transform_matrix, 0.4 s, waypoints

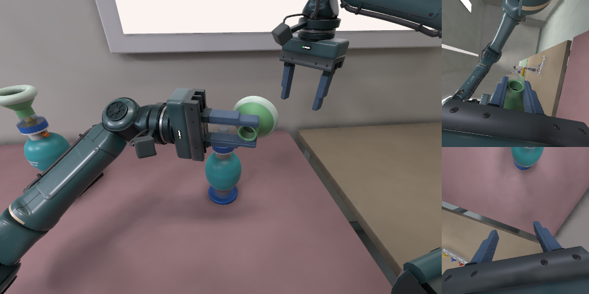R 471 -324 249, 0 -1 -100, 92 40 -1, 68. L 359 -151 261, -47 -88 1, 6 -4 -100, 29. Base. Camera 113 -26 433, 77 -24 -59, -30 -95 0
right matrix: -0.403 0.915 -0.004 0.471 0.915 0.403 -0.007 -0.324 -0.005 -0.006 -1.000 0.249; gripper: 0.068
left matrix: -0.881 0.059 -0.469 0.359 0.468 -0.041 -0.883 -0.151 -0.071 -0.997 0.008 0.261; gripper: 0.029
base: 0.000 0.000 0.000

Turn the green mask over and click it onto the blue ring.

right matrix: -0.406 0.914 -0.002 0.471 0.914 0.406 -0.004 -0.324 -0.003 -0.003 -1.000 0.248
left matrix: -0.640 0.619 -0.456 0.407 0.239 -0.403 -0.883 -0.128 -0.731 -0.674 0.110 0.258; gripper: 0.000
